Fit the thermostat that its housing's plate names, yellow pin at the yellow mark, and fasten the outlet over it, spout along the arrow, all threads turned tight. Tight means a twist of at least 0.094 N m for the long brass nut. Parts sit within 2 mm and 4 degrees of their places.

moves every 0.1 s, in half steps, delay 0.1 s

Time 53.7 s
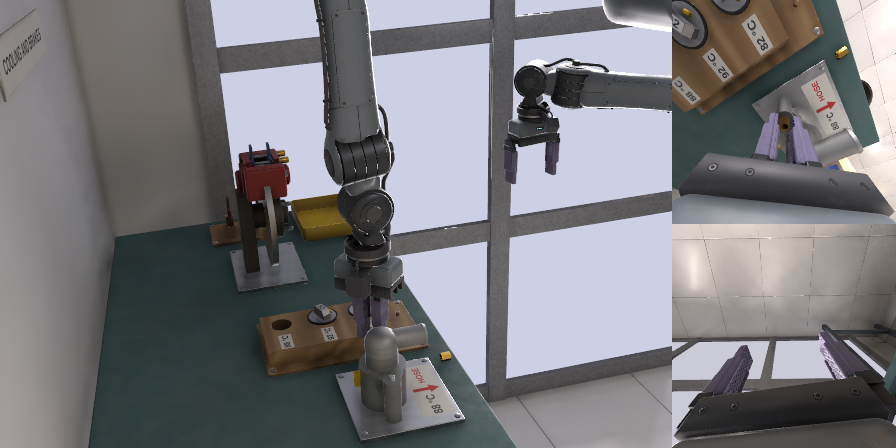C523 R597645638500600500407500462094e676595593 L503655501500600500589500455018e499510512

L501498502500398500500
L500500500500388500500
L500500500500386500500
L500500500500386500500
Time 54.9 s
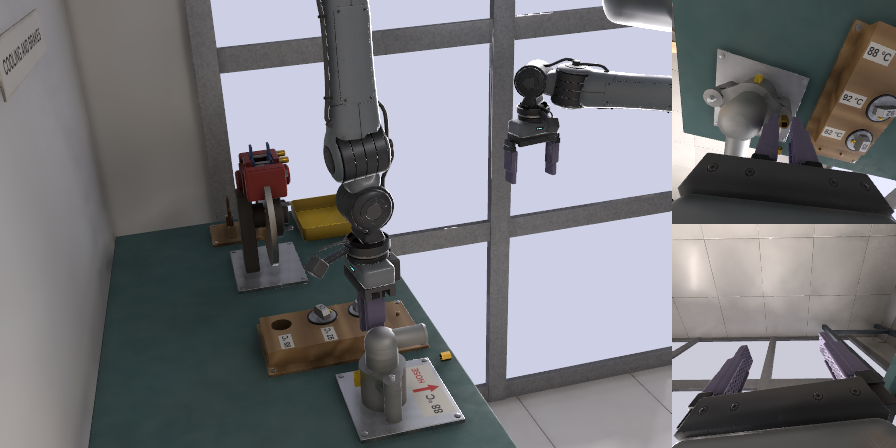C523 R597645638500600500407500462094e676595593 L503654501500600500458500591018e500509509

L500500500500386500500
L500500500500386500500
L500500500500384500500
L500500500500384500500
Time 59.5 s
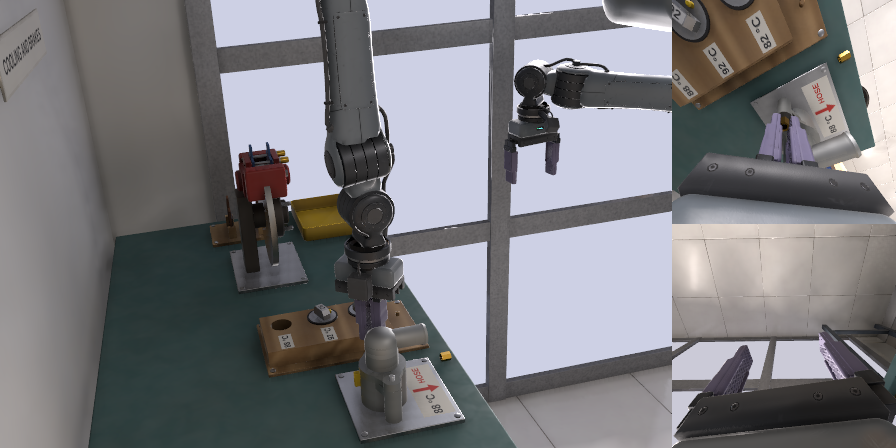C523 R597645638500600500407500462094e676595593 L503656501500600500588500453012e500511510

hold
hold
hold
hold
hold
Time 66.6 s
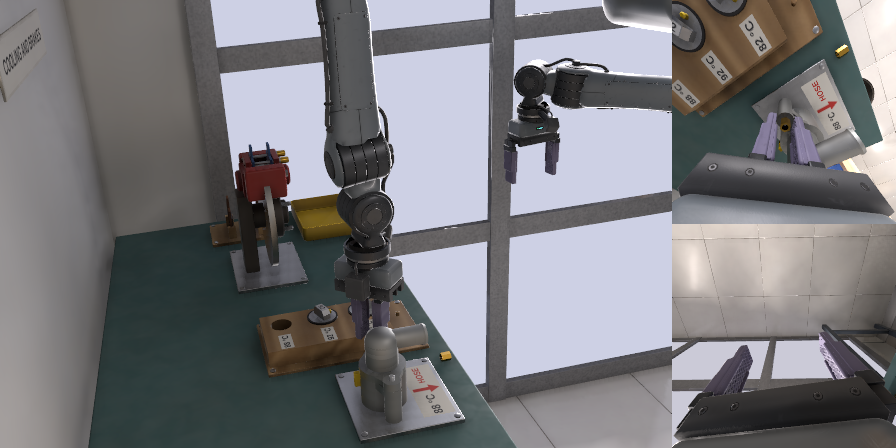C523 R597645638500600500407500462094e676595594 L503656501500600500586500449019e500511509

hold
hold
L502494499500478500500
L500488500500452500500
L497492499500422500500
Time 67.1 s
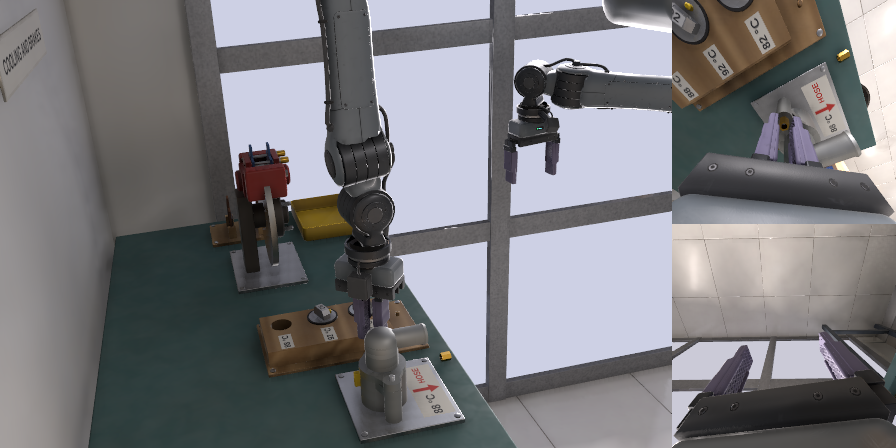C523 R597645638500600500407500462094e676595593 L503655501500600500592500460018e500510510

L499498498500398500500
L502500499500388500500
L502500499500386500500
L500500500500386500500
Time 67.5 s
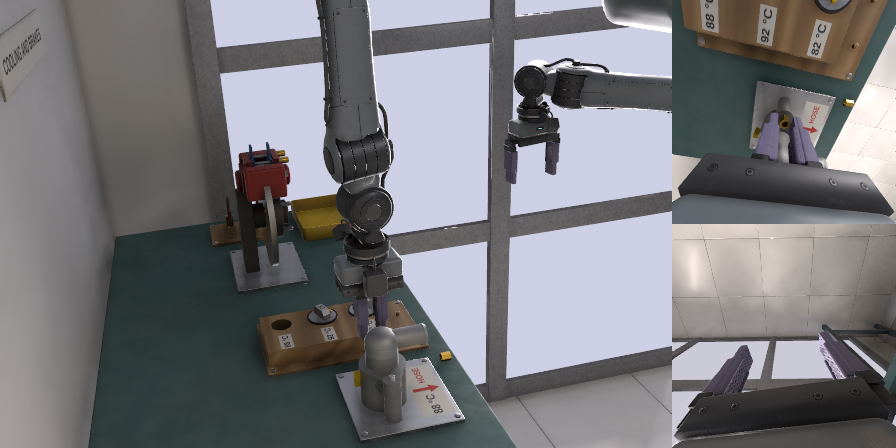C523 R597645638500600500407500462094e676595593 L503654501500600500594500535018e500509510

L500500500500386500500
L500500500500386500500
L500500500500386500500
L500500500500386500500
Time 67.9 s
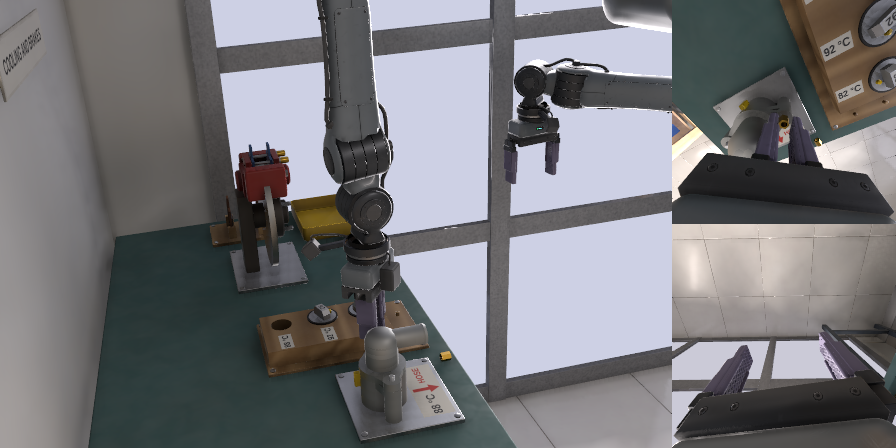C523 R597645638500600500407500462094e676595593 L503654501501600500533500594018e500509509

L499500498498386501500
L500500500498386501500
L500500500500386500500
L500500500500384500500
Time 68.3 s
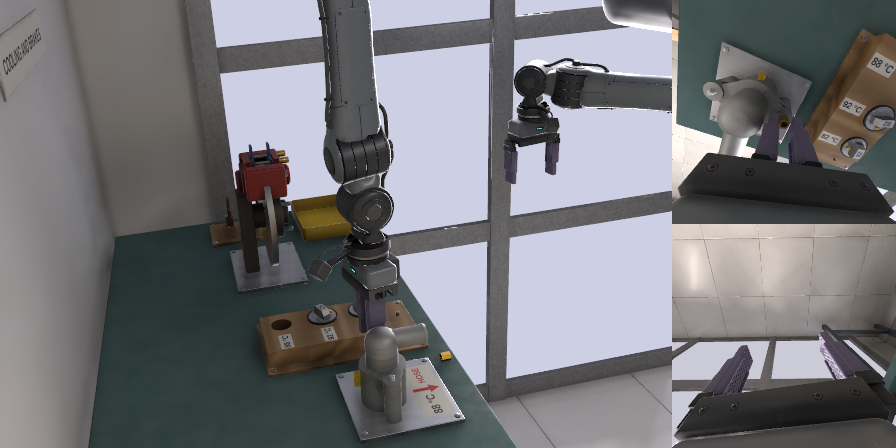C523 R597645638500600500407500462094e676595593 L503654501500600500448500586018e500509508

L500500500500384500500
L500500500500386500500
L500500500500386500500
L498500501500386500500
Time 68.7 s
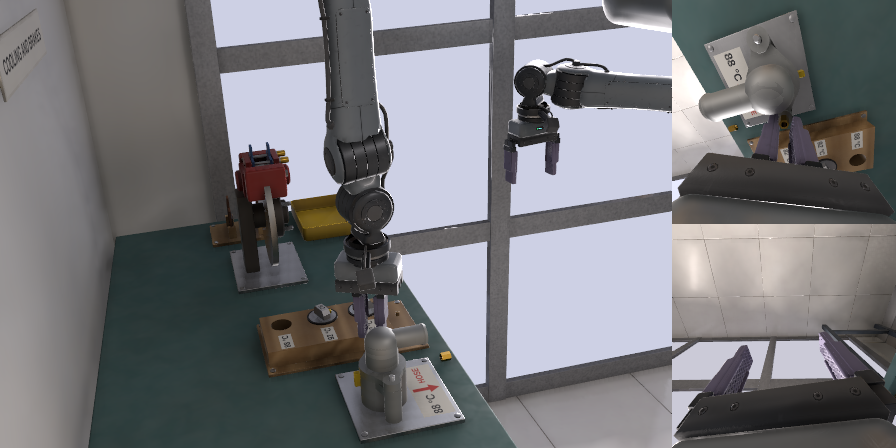C523 R597645638500600500407500462094e676595593 L503654501500600500401500514018e501509507

L500500500500386500500
L500500500500386500500
L500500500500386500500
L498500501500386500500
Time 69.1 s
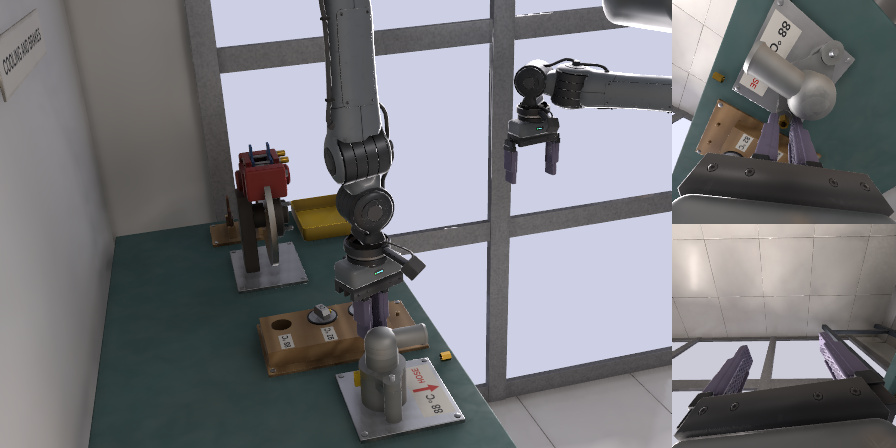C523 R597645638500600500407500462094e676595593 L503654501500600500426500433018e501509507

L500500500500390500500
L500506500500412500500
L502510499500440500489
L502508499500468500500
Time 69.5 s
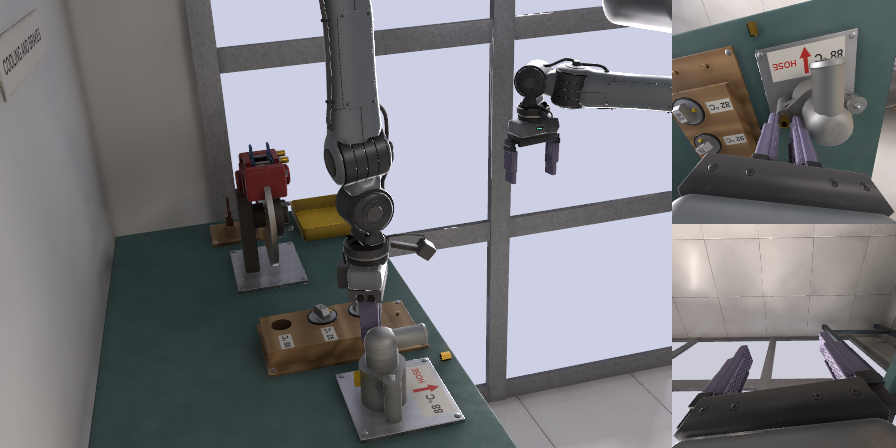C523 R597645638500600500407500462094e676595593 L503655501500600500490500401018e501509506

hold
hold
hold
hold
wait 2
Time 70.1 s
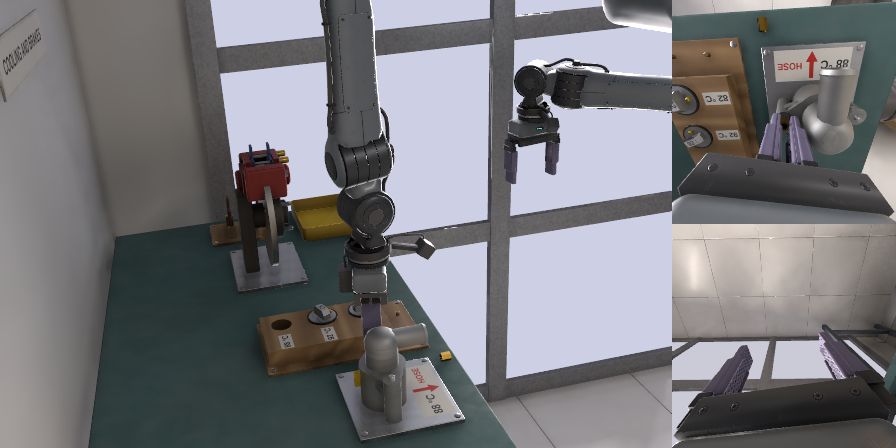C523 R597645638500600500407500462094e676595593 L503656501500600500499500400012e501510506

L500500500500522500500
L500500500500548500500
L500500500500578500500
L500500500500602500500
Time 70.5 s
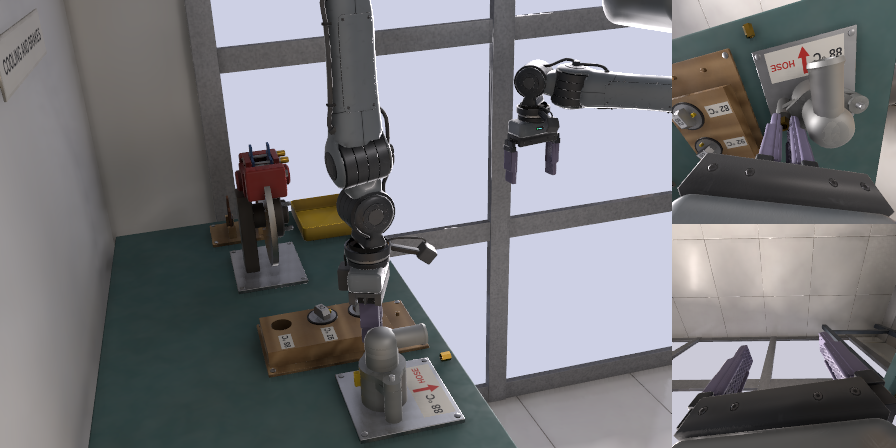C523 R597645638500600500407500462094e676595593 L503656501500600500473500404012e501510506

L500500500500612500500
L500500500500614500500
L500500500500614500500
L500500500500614500500
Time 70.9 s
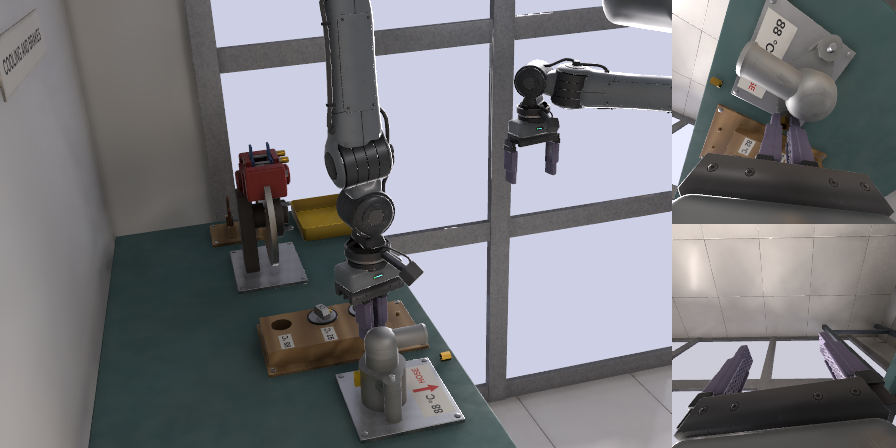C523 R597645638500600500407500462094e676595593 L503656501500600501410500457012e501511506

L500500500500616500500
L500500500500616500500
L500500500500614500500
L498500501500614500500
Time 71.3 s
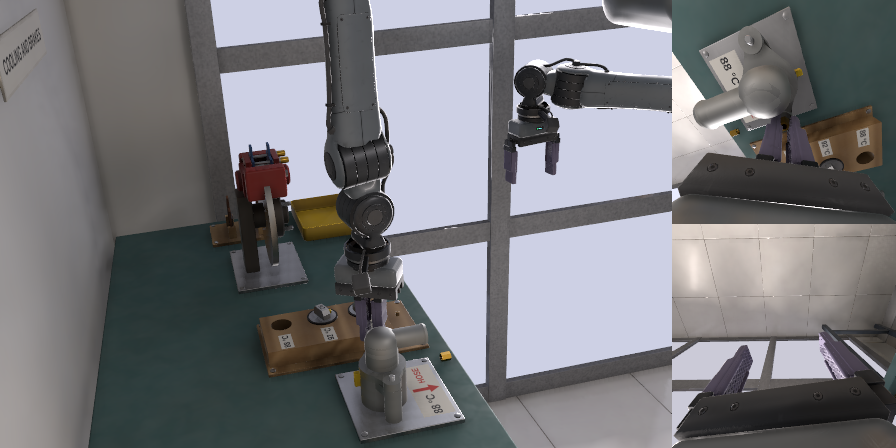C523 R597645638500600500407500462094e676595593 L503656501500600500409500542012e501511506

L497500499500614500500
L497500499501614502500
L498500501501614502500
L498500501500616500500
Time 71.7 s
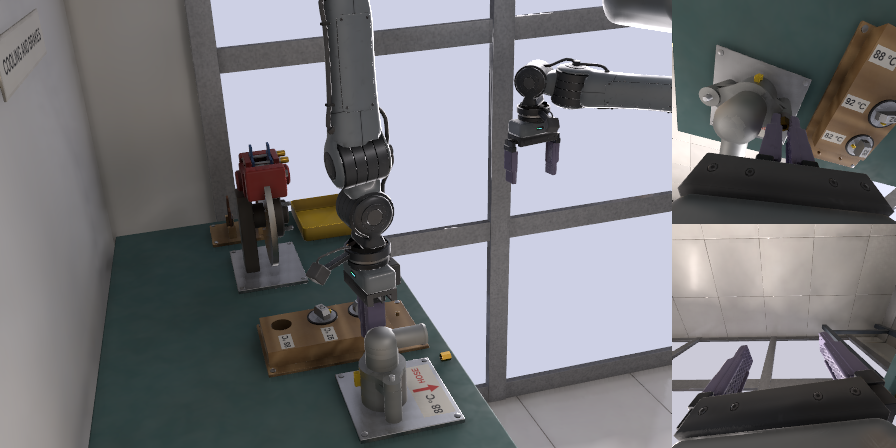C523 R597645638500600500407500462094e676595593 L503656501500600500474500597012e501511507

L498500501500616500500
L498500501501614502500
L498500501501614502500
L498500501500614500500
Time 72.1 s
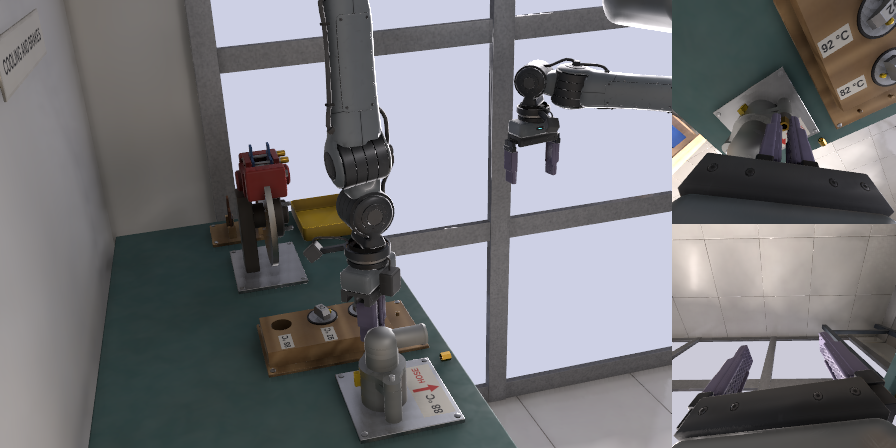C523 R597645638500600500407500462094e676595593 L503656501500600500558500581012e501511507

L498500501500614500500
L498500501500614500500
L498500501500616500500
L498500501500612500500
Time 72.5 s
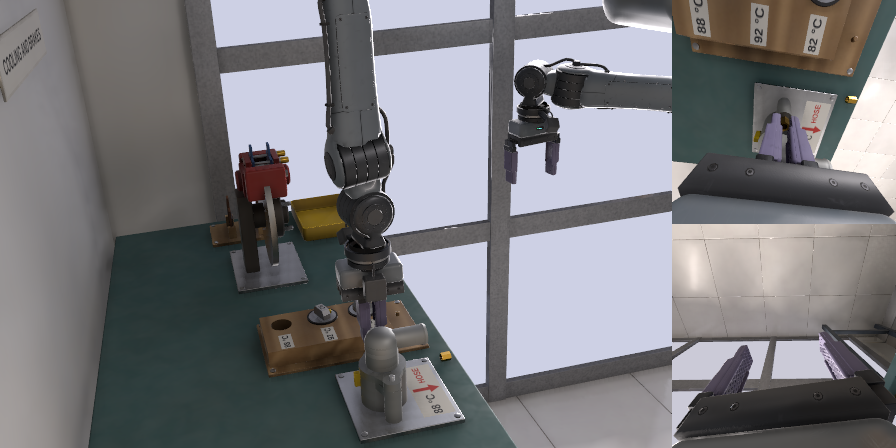C523 R597645638500600500407500462094e676595593 L503656501500600500600500507012e500511508

L498500501500588500500
L498500501500560500510
L498500501500532500506
hold
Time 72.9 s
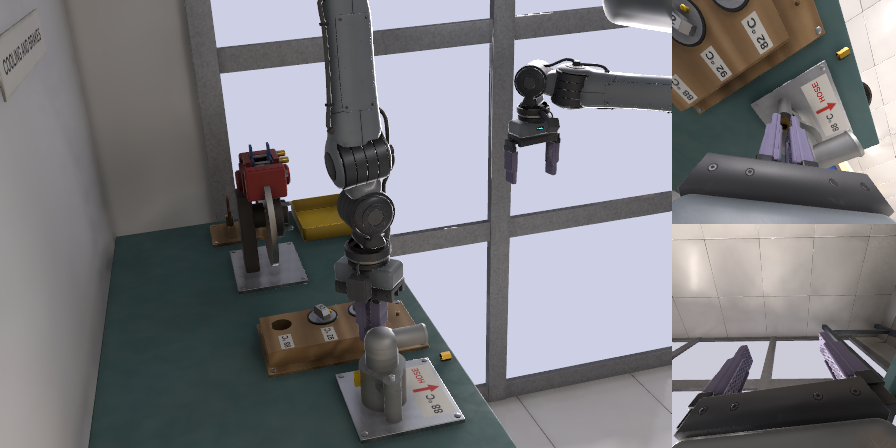C523 R597645638500600500407500462094e676595593 L503656501500600500587500450012e500511508

hold
L502500499
hold
hold
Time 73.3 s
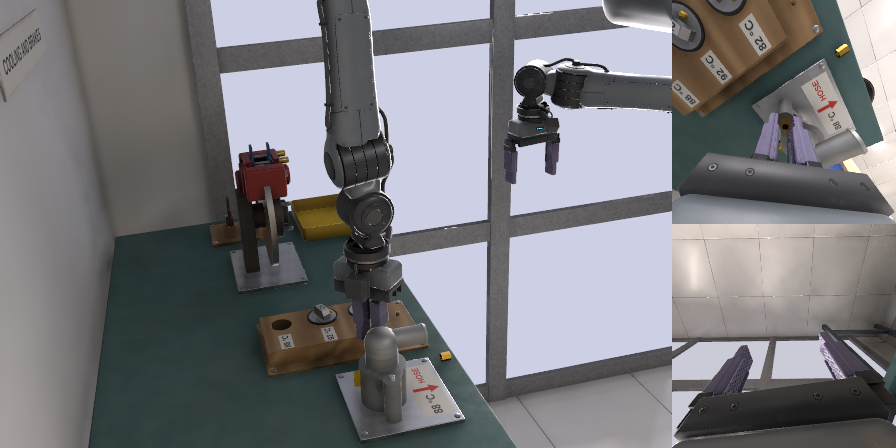C523 R597645638500600500407500462094e676595593 L503656501500600500586500449018e500511508

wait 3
L500494500500478500500
L500488500500452500500
L500492500500422500500
L500498500500398500500
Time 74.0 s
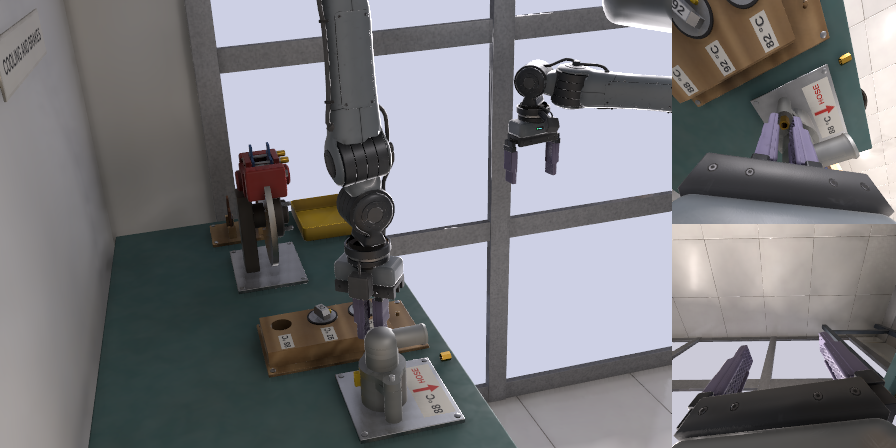C523 R597645638500600500407500462094e676595593 L503655501500600500594500465018e500510509

L500500500500388500500
L498500501500386500500
L499500498500386500500
L500500500500384500500
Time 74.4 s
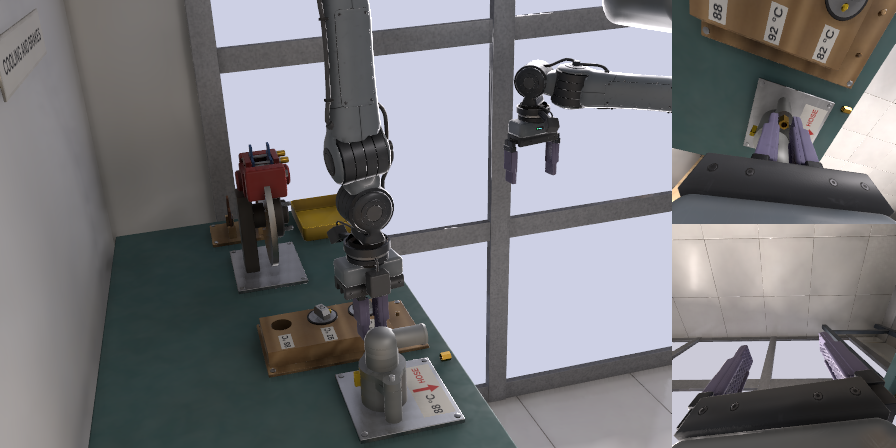C523 R597645638500600500407500462094e676595593 L503655501500600500589500545018e500509508

L500500500500386500500
L500500500500386500500
L500500500500386500500
L500500500498386501500
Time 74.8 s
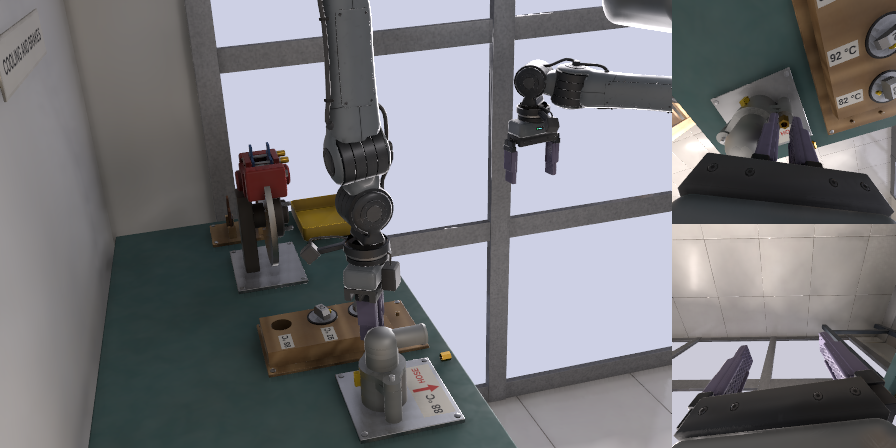C523 R597645638500600500407500462094e676595593 L503655501501600500522500598018e501509508

L500500500498384501500
L499500503500386500500
L500500500500386500500
L499500498500386500500
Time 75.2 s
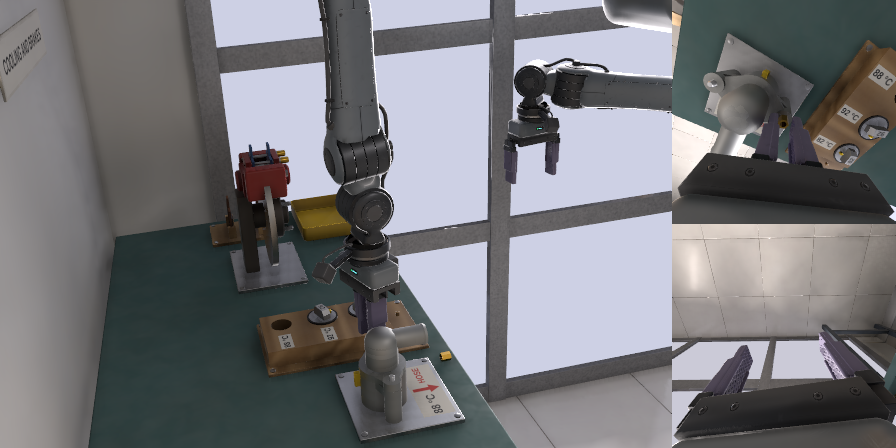C523 R597645638500600500407500462094e676595593 L503655501500600500439500579018e501509507

L500500500500384500500
L500500500500386500500
L500500500500386500500
L500500500500386500500
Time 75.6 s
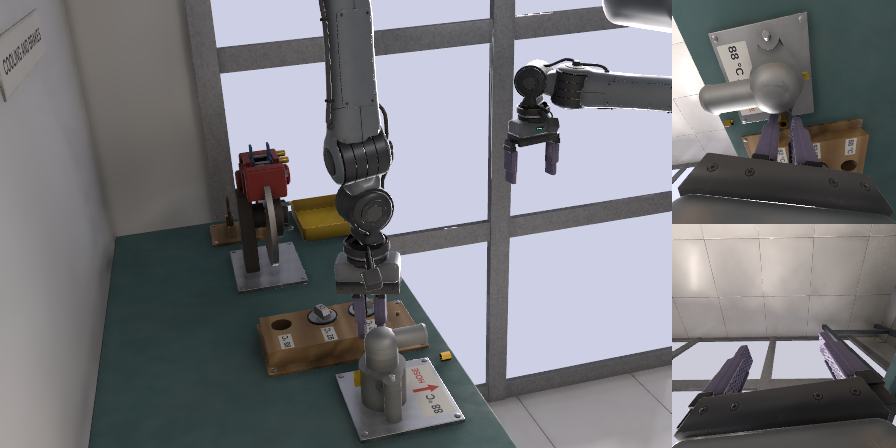C523 R597645638500600500407500462094e676595593 L503655501500600500400500503018e501509506

L500500500500386500500
L500500500500384500500
L500500500500384500500
L500500500500390500500
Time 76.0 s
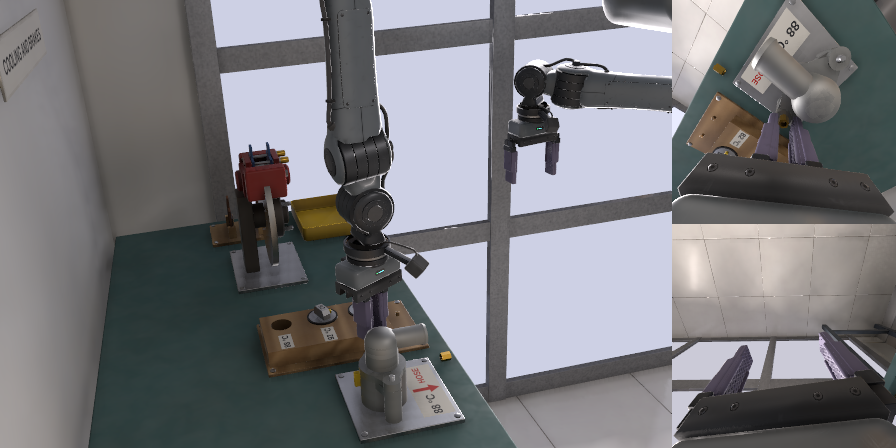C523 R597645638500600500407500462094e676595593 L503655501500600500434500425018e501509506

L502506499500412500500
L500510500500440500482
L500508500500468500500
hold
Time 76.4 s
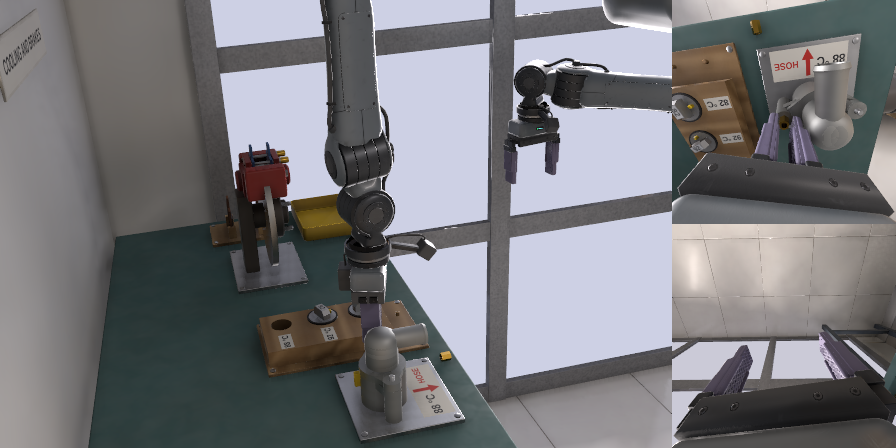C523 R597645638500600500407500462094e676595593 L503656501500600500495500400018e501510505

hold
hold
hold
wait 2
L500500500500520500500
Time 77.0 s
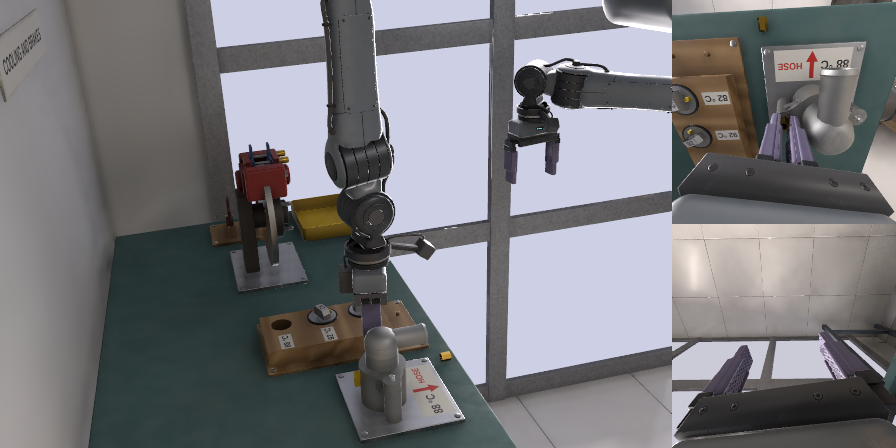C523 R597645638500600500407500462094e676595593 L503656501500600500499500400012e501511505

L500500500500546500500
L500500500500572500500
L500500500500594500500
L500500500500604500500
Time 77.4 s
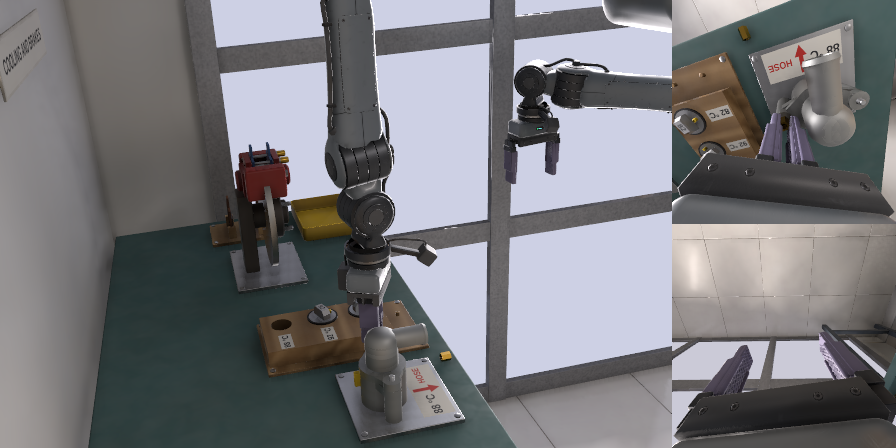C523 R597645638500600500407500462094e676595593 L503656501500600500467500406012e501511505

L500500500500606500500
L500500500500606500500
L500500500500606500500
L500500500500606500500
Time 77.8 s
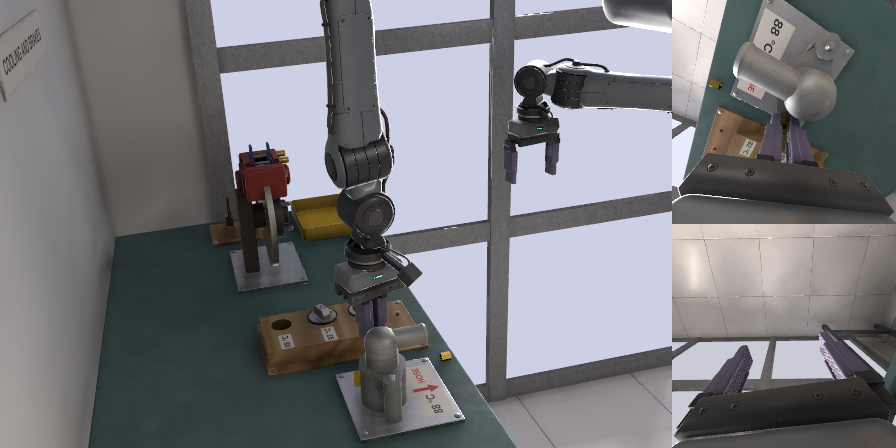C523 R597645638500600500407500462094e676595593 L503656501500600500409500459012e501511506

L499500498500606500500
L499500498500606500500
L499500498500606500500
L497500499500606500500
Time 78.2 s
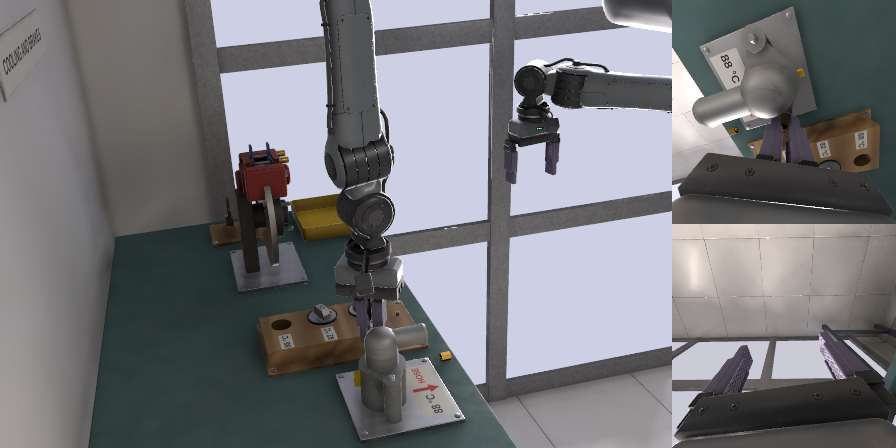C523 R597645638500600500407500462094e676595593 L503656501500600500408500538012e501511506

L497500499500606500500
L497500499500606500500
L497500499500606500500
L498500501501606502500
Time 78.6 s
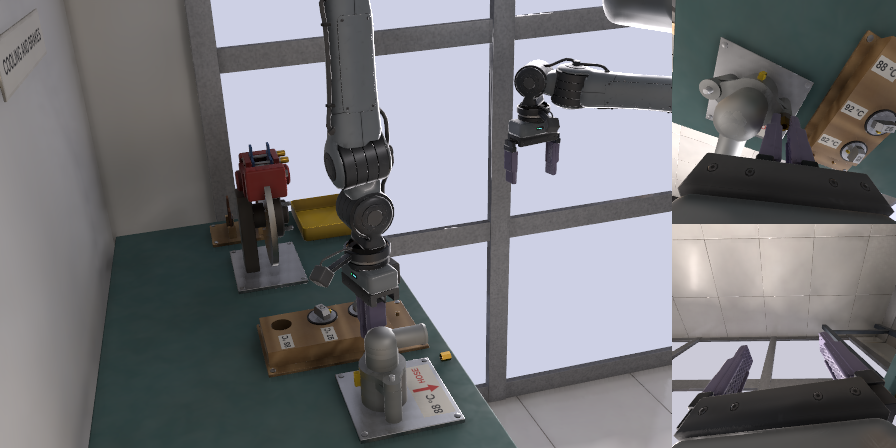C523 R597645638500600500407500462094e676595593 L503656501501600500464500593012e501511506

L498500501501606502500
L498500501500606500500
L498500501500606500500
L498500501500606500500
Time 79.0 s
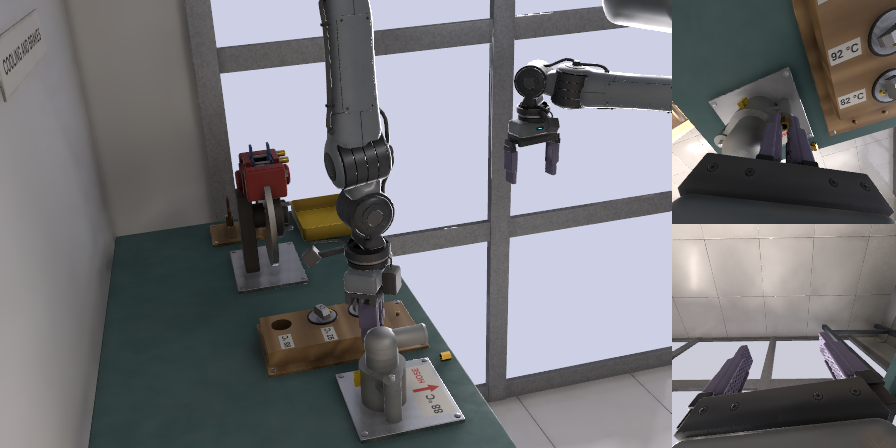C523 R597645638500600500407500462094e676595593 L503656501501600500543500590012e501511507

L498500501500606500500
L498500501500606500500
L498500501500602500500
L498500501500580500500
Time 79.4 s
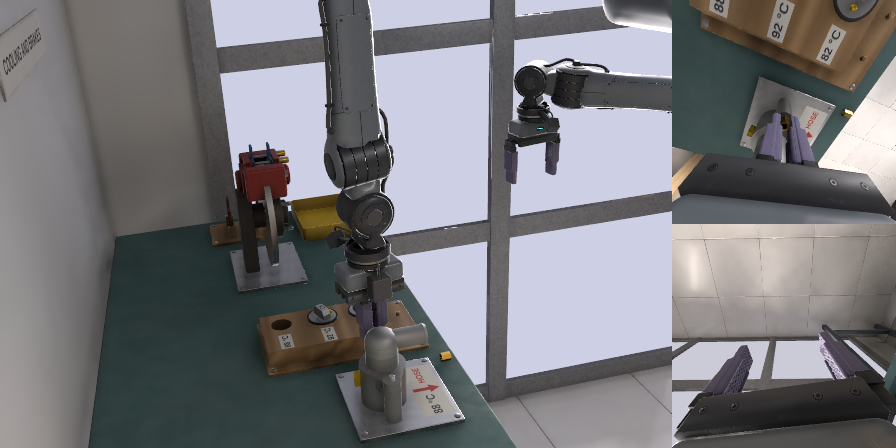C523 R597645638500600500407500462094e676595593 L503656501500600499595500530012e501511507

L498500501500556500500
L498500501500532500500
hold
hold
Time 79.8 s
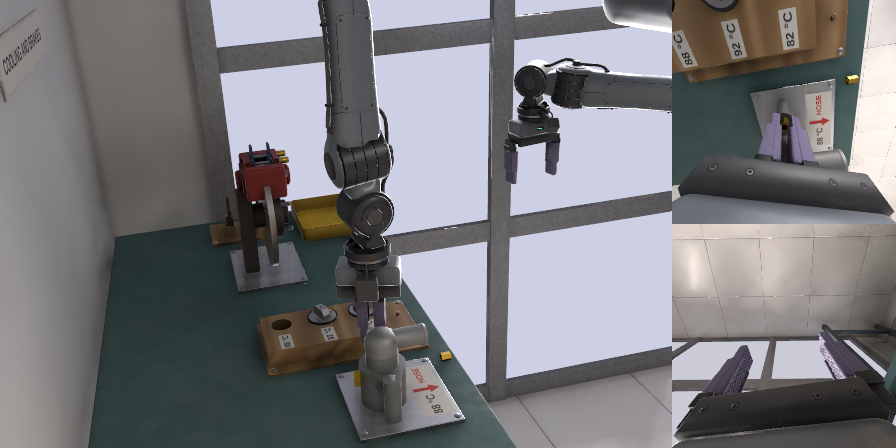C523 R597645638500600500407500462094e676595593 L503656501500600499599500486013e501511507

L499500498501500502510
L499500498501500502506
hold
hold
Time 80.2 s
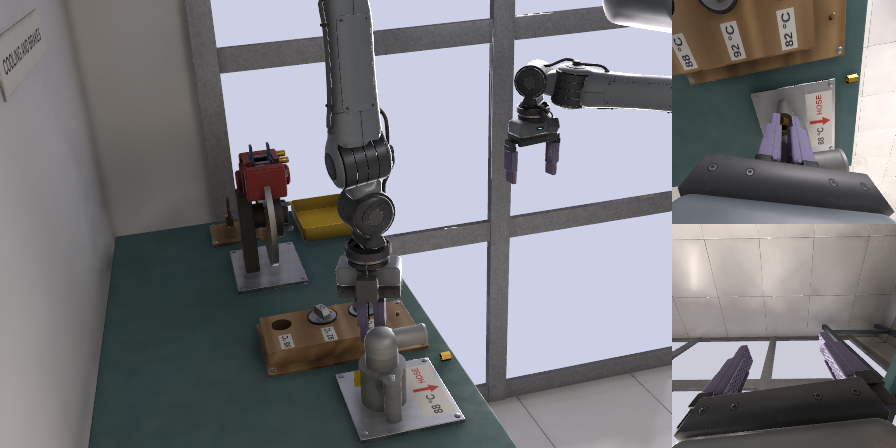C523 R597645638500600500407500462094e676595593 L503656501500600500599500486013e501511507

L500498500
L500494500
L500484500
L502468499
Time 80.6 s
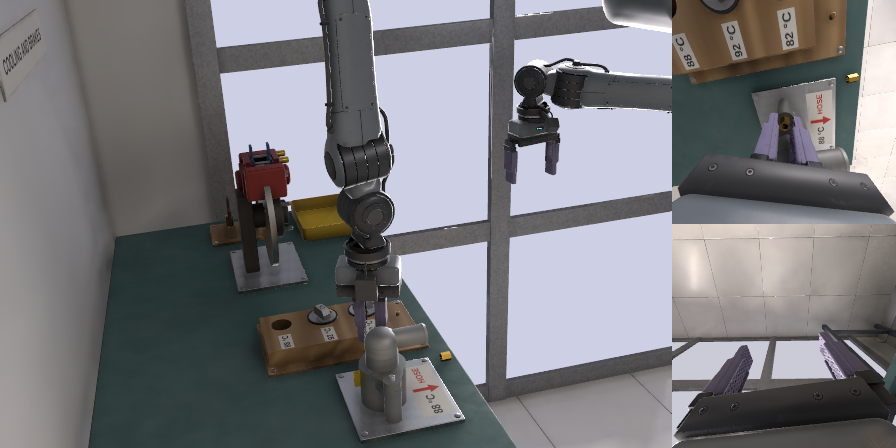C523 R597645638500600500407500462094e676595593 L503656501499600500599500486019e500510508

L500452500e493456529
L499442503
L501440502
L500452500
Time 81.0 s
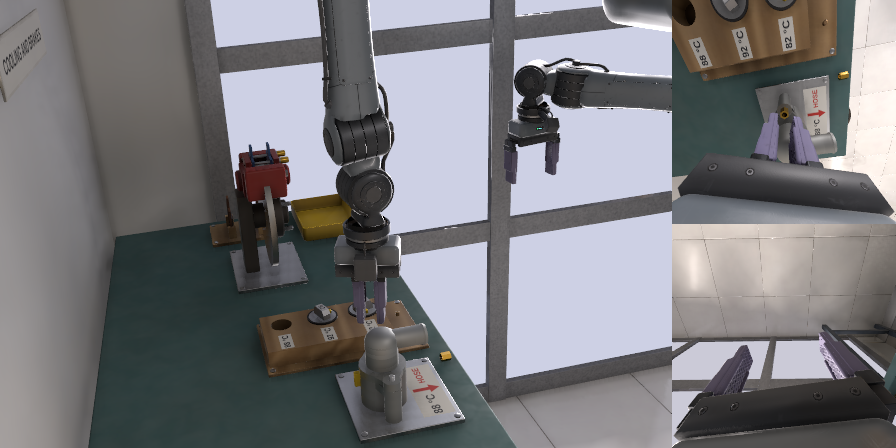C523 R597645638500600500407500462094e676594593 L503646501499600500599501486019e499501513

L500468500
L500486500
hold
hold
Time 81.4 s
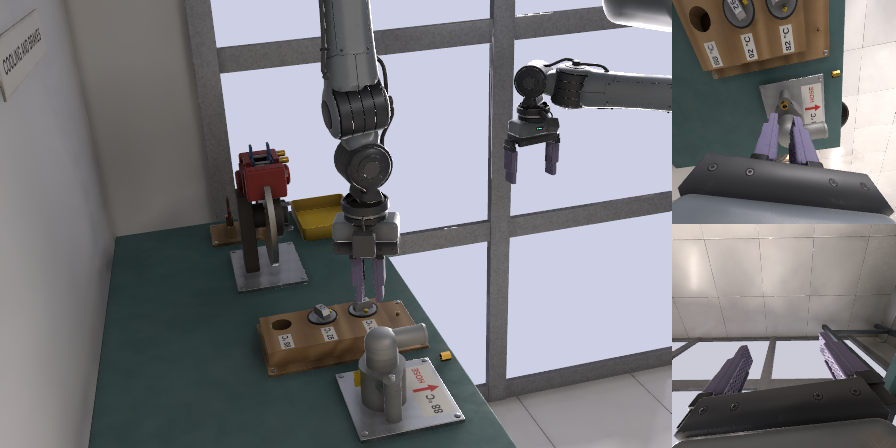C523 R597645638500600500407500462094e676595593 L503638501499600500599501486019e500495517

hold
L500498500
R500490500e500488500 L500488500e499490503
R500472500e500472500 L500474500e499474503
R498460501e500460500 L500462500e500462500
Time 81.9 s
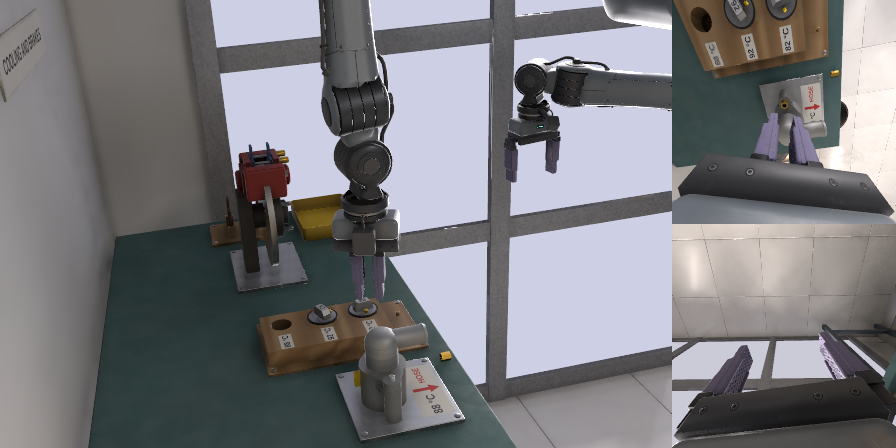C523 R597643638500600500407500462094e676594593 L503636501500600500599500486019e500494518

R500460500e500458500 L500460500e499460498
R500468500e500464500 L500466500e499466498
R500484500e500480500 L500482500e499482498
hold
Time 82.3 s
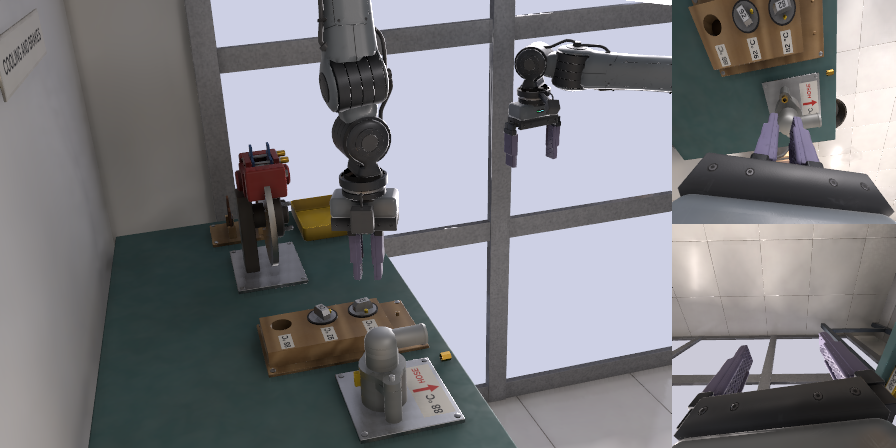C523 R597635638500600500407500462094e676585593 L503628501499600500599500486019e499485518

hold
R500498500
hold
hold
L504504500501494502500
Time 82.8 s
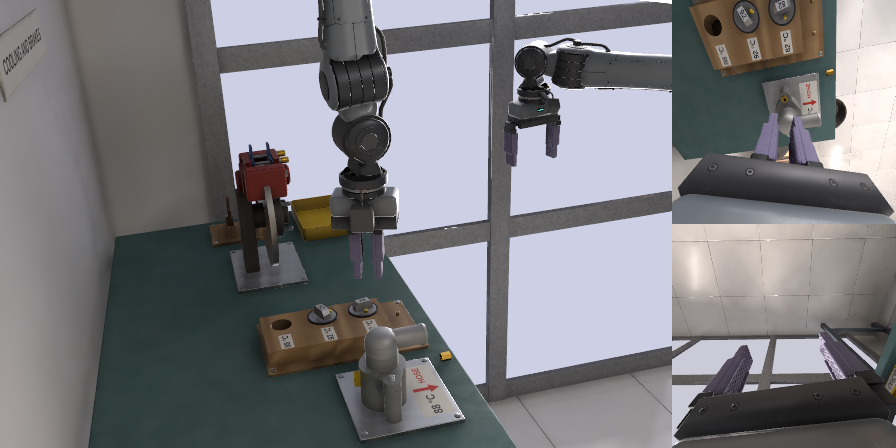C523 R597635638500600500407500462094e676584594 L503628501500600500599500486019e499485518

L509510505501484506504
L519518509499468513500
L528528514499452522508
L536538517504438529500
